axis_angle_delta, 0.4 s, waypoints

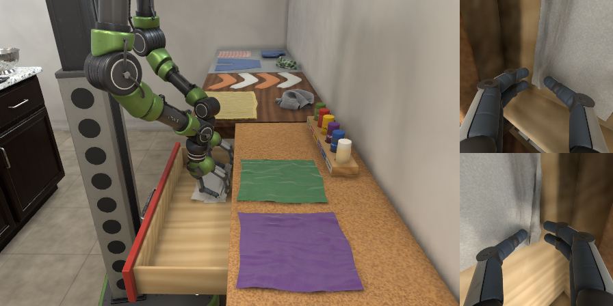R 264 -126 732, 54 -9 -84, 83 -15 54, 26, tips 0 -23 146, 12 20 147, -12 20 147. L 307 65 738, 54 -9 -84, -83 15 -54, 24, tips 0 21 146, 12 -20 147, -12 -20 147. Base. Camera 181 -1101 1369, 11 89 -45, 99 -13 -2

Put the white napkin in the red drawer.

right position: -0.4 0.0 1.8; rotation: -0.81 0.57 -0.08 0.1; gripper: 3.2; thumb: 0.0 -0.4 0.1; index: 0.0 0.0 0.0; middle: 0.0 0.0 0.0
left position: -0.3 0.1 1.9; gripper: 2.4; thumb: 0.0 0.0 0.0; index: 0.0 0.0 0.0; middle: 0.0 0.0 0.0
